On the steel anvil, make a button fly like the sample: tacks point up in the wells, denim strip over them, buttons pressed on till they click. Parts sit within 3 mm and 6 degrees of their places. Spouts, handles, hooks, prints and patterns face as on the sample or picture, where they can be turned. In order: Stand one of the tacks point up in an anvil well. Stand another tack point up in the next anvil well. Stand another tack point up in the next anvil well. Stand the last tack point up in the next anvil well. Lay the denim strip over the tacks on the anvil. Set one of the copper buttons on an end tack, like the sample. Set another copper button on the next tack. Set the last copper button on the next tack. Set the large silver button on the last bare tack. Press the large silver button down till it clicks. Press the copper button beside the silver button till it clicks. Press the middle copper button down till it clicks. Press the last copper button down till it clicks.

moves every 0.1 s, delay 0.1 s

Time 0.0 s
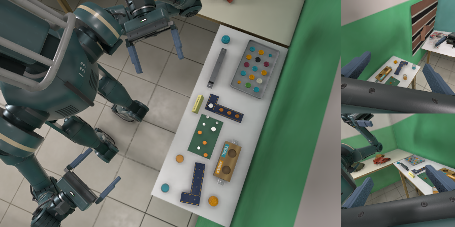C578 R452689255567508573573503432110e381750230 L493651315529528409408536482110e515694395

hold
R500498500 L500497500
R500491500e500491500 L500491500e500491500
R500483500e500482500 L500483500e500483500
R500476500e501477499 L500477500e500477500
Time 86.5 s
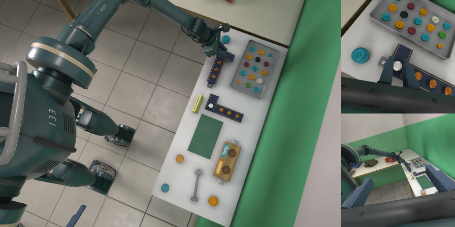C578 R458669220549508587587503451110e395730180 L560751377566575492488501401018e460674395

hold
L500501500500500500510
hold
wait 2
L500499500
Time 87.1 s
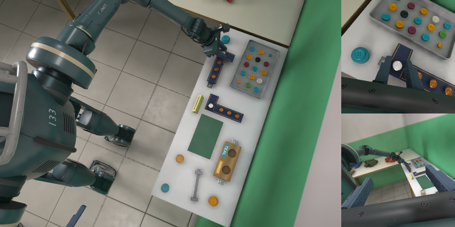C578 R458670220549508587587503451110e395730180 L560751377566575492488501401028e460674395

hold
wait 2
L500499500500500503500
L500498500501500506500
L501497500502501510500
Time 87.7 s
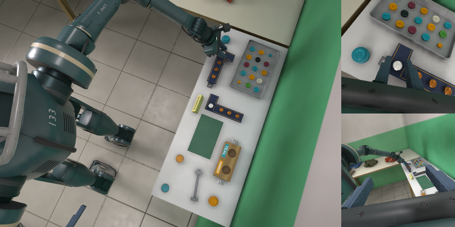C578 R458669220549508587587503451110e395730180 L560750377564577493488500401028e460674395

L501496500503502514500
L501494499503503517500
L500495499503503519500
L499497500503502519500
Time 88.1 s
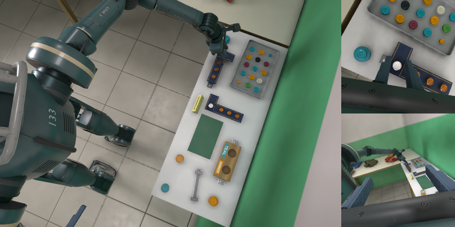C578 R458669220549508587587503451110e395730180 L561749377546589494485501401028e464678392

L497500500504502519500
L497502501504502518500
L498503501504502518500
L498503500504501516500
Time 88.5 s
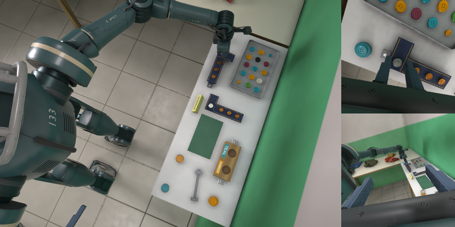C578 R458669220549508587587503451110e395730180 L560749377520598497482500402028e473684384

L498502499503501514500
L499501501502501510500
L500500501501501506500
hold
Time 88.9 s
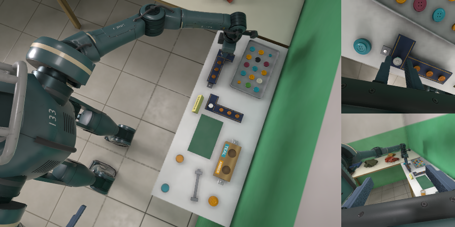C578 R458670220549508587587503451110e395730180 L559750377501600499480500402028e484686372

hold
hold
L500501500501500500471
hold
L500500499500500500500
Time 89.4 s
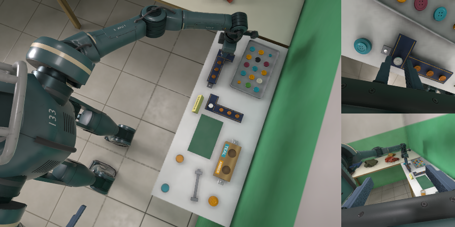C578 R458670220549508587587503451110e395730180 L559751377500600500480500402028e485686370

hold
hold
hold
hold
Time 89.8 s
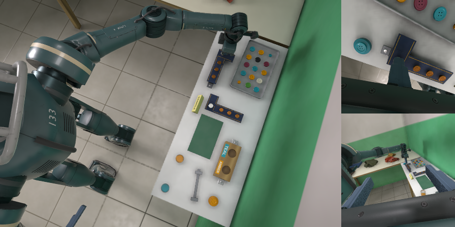C578 R458670220549508587587503451110e395730180 L559751377500600500480500402000e485686370

hold
L499503501
L497505501
L498505501
L499506500
L498514500500500501500
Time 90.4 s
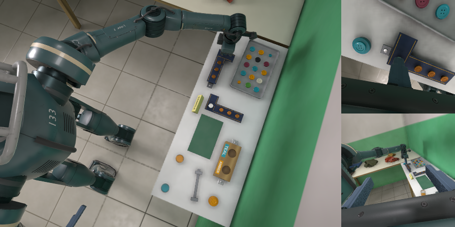C578 R458669220549508587587503451110e395730180 L558752377500600500480500402000e484687371

L496522500500500503500
L496523500
L496523500
hold
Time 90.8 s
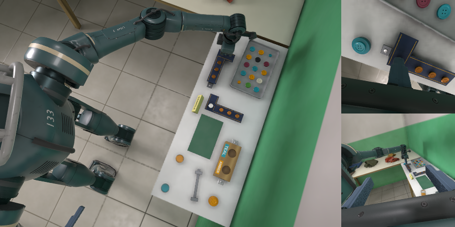C578 R457669219549507587587503451110e395730180 L558753377500600500480500402000e485687369

hold
L498515500500500502500
L499508500
L500501499500500501500
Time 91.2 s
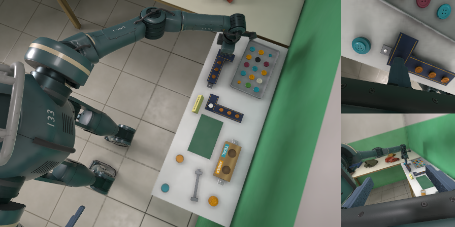C578 R457670219549508587587503451110e395731180 L558753378500600500480500402000e485687370

L501495499500500500500
L501494500500500499500
L500495500
hold
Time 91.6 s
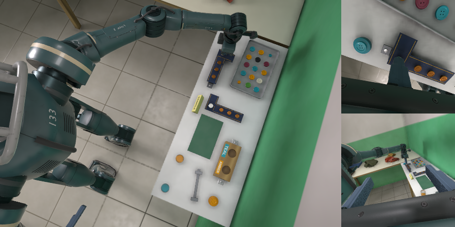C578 R458669220549508587587503451110e395731179 L558751377500600500480500402000e484686371

hold
L498501495
L495501488
L491501480
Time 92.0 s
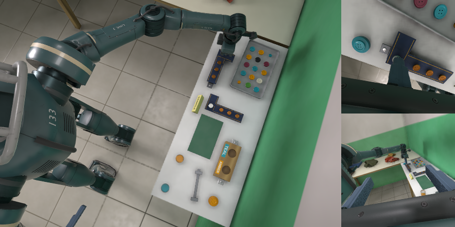C578 R458669220549508587587503451110e395730179 L558751376500600500480500402000e484686372

L489501476
L491501480
L494502487
L497504494
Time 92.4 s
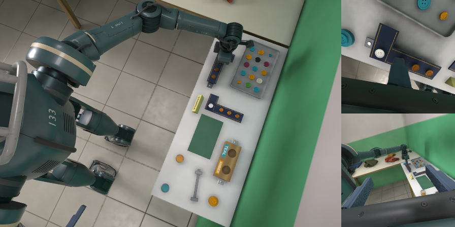C578 R458669220549508587587503451110e395730179 L554751368500600500480500402000e481687375

L498507498500500501500
L498517500500500502500
L496526501501501503500
L496529501501501503500
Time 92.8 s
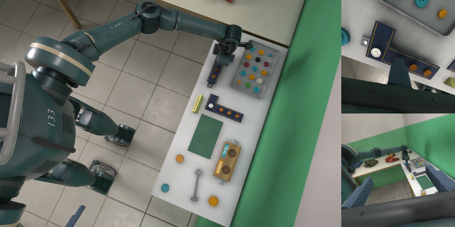C578 R457669219549507587587503451110e395730180 L553753366500600500481500402000e481687375

hold
hold
hold
L497519501
L498511501500500502500
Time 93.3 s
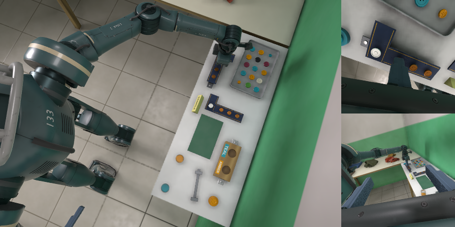C578 R457670219549507587587503451110e395731180 L553753366500600500481500402000e481688375

L500503500500500500500
L500496500
L501494500
hold
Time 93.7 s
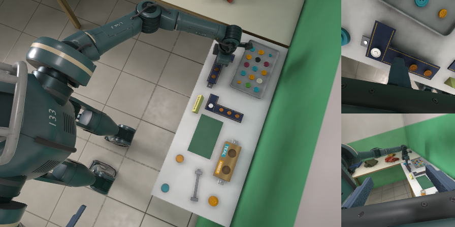C578 R458670220549508587587503451110e395731179 L553752366500600500480500402000e480687376

hold
hold
L498501496
L496501491
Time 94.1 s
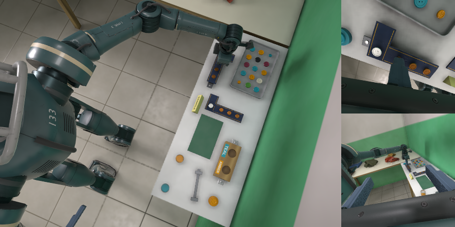C578 R458669220549508587587503451110e395730179 L554751366500600500480500402000e480687376

L493501486
L492501483
L493501485
L496501491
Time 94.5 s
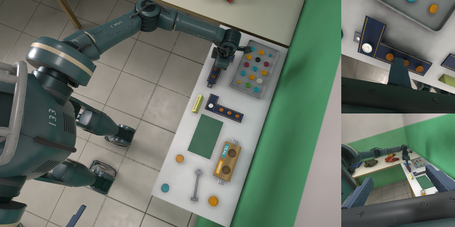C578 R458669220549508587587503451110e395730179 L552751362500600500480500402000e479687377

L498503496
L499508499
L498518500500500501500
L496527501501500503500
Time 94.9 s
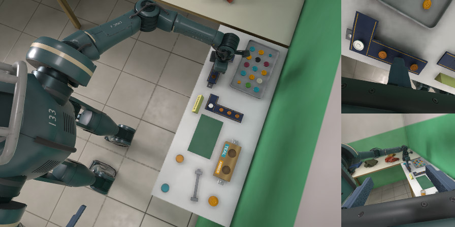C578 R458669220549508587587503451110e395730180 L550752358500600500481500402000e479687377

L495529501
hold
L495528501
hold
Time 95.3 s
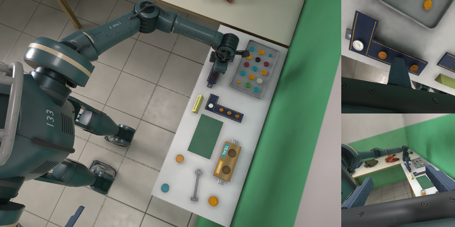C578 R457669219549507587587503451110e395730180 L550753358500600500481500402000e479688376

L496527501
L497519501500501503500
L498511500500501502500
L499503500500501501500
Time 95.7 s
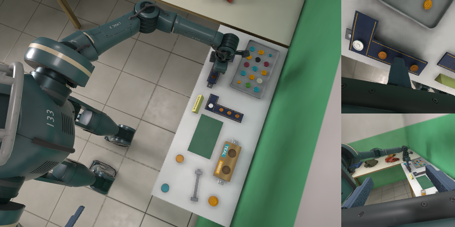C578 R457670219549507587587503451110e395731180 L550753358500600500481500402000e479688376

L500496500500500500500
L500494500
hold
hold
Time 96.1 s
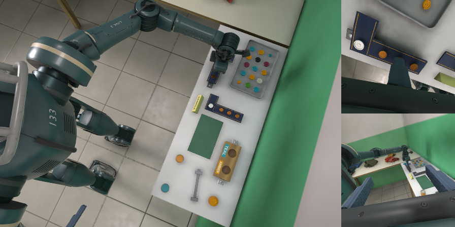C578 R458669220549508587587503451110e395731179 L550751358500600500481500402000e479687377

hold
L499501496
L497501491
L494501485
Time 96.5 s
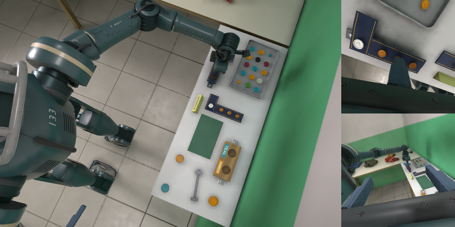C578 R458669220549508587587503451110e395730179 L550751357500600500481500402000e479687377

L492501482
L493501485
L496501491
L498504496
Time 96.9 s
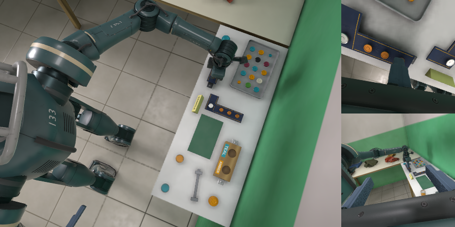C578 R458669220549508587587503451110e395730179 L547751351500600500481500402000e479688377

L499508499500501500500
L498518501501501501500
L496527501501500503500
L495529502
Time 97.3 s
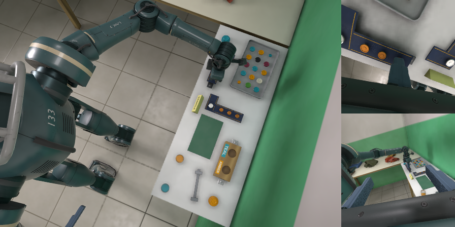C578 R457669220549508587587503451110e395730180 L547753350500600500480500402000e479688377

hold
hold
hold
L497520501501501503500
L498511501501501502500
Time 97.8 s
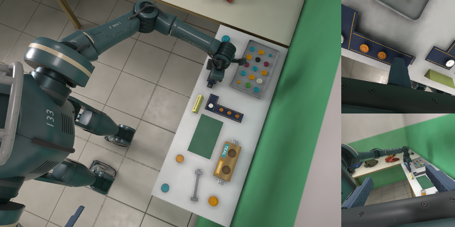C578 R457669219549507587587503451110e395731180 L547753350500600500481500402000e479689377

L499503501500500501500
L500496501500500500500
L500494500
L501495500500500499500
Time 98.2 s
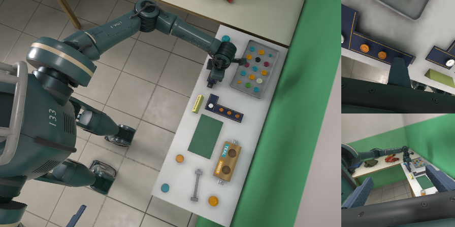C578 R458670220549508587587503451110e395731179 L547752350499600500480500402000e478688377

hold
hold
L500498500499500498540
L499494500499500495540
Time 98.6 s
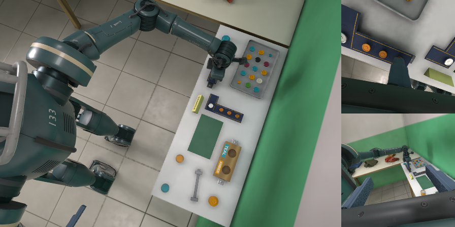C578 R458669220549508587587503451110e395730179 L547751350500600500480500402000e478688378

L499487501498500490540
L498482501497500486536
L495479502496500484500
L492480502496500483500
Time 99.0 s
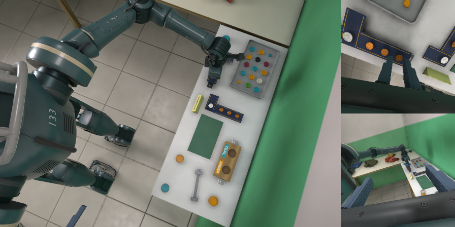C578 R458669220549508587587503451110e395730179 L547747350511599498480500402023e473683385

L488481502496500482500
L485482503495500482500
L484482504495500483500
L485483503496499483500
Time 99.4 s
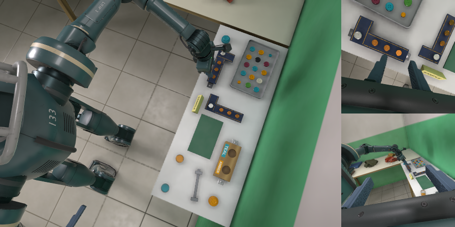C578 R458669220549508587587503451110e395730180 L542737351540591493480501402045e460670395

L487485502496500485500
L489488502497500488500e479479506
L492492502498500491500
L496495501498500494500
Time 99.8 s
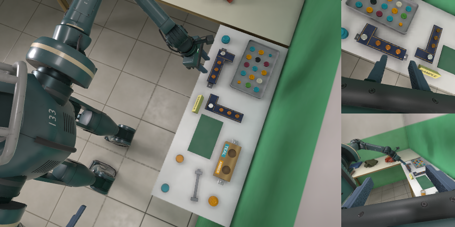C578 R458669220549508587587503451110e395731179 L536730352559580489481500402045e449656399

hold
hold
L500500500
L500500500
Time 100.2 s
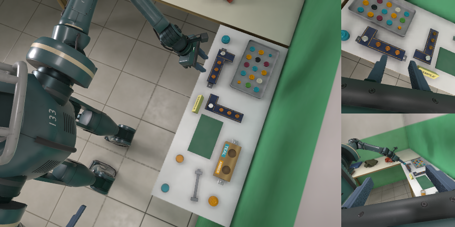C578 R458669220549508587587503451110e395731179 L535729352563576487480500402045e446654400

hold
hold
hold
hold
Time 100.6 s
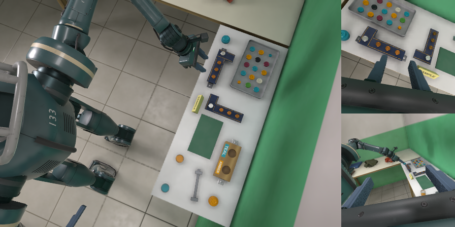C578 R458669220549508587587503451110e395731179 L535729352563577487480500402045e446654400

hold
hold
hold
hold
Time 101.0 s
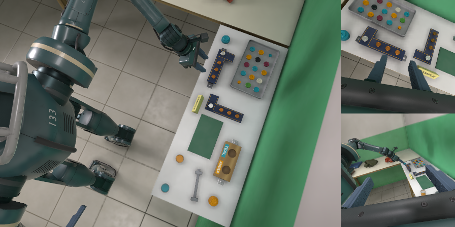C578 R458669220549508587587503451110e395731179 L535729352563577487480500402045e446654400

done
